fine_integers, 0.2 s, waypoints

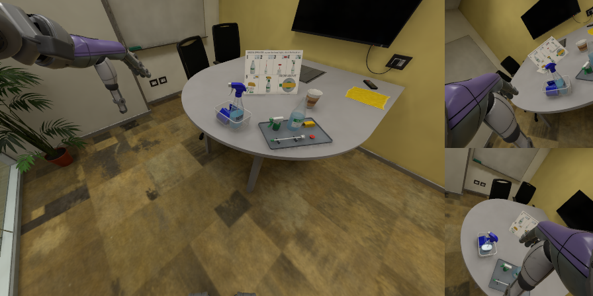R 560 -156 638, 0 0 -100, 100 0 0, 96, tips 15 -12 123, 21 106 124, 4 106 125, -13 107 122. L 501 214 417, 28 -8 -96, -93 22 -29, 96, tips 15 12 123, 21 -106 124, 4 -106 125, -13 -107 122. Base. Head 0 48. Camera 154 0 589, 67 0 -74, 0 -100 0
55980,-15558,63799,22195,22219,17,9600,1495,-1203,12307,2111,10564,12424,395,10632,12533,-1254,10668,12163,50090,21370,41713,-18288,23172,-3505,9600,1503,1206,12306,2109,-10571,12422,399,-10625,12529,-1252,-10687,12156,0,0,0,5,8375

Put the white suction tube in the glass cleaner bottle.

56010,-15584,63773,22197,22218,10,9600,1492,-1200,12307,2112,10562,12425,393,10631,12533,-1256,10666,12164,51796,21175,36768,-17069,23290,-4551,9600,1503,1204,12307,2109,-10568,12423,399,-10622,12529,-1253,-10690,12154,-2,7,-3,6,8368
